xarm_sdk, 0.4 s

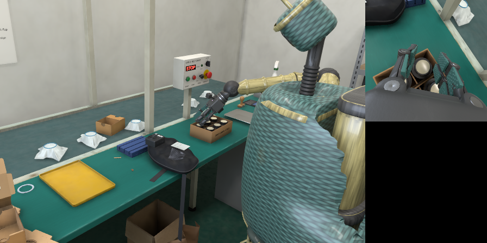R 698 -229 858, 40 55 -73, 81 -59 0, 48. Base. Camera -348 876 1462, 67 -63 -38, -67 -74 4
arm.set_servo_cartesian([697.9, -229.2, 858.2, -179.7, -43.1, 53.7])
arm.set_gripper_position(368)
base.move(0.0, 0.0, 0.0)

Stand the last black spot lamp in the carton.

arm.set_servo_cartesian([681.8, -250.2, 932.1, -179.9, -42.8, 53.8])
arm.set_gripper_position(850)
base.move(-0.1, 0.1, 0.0)
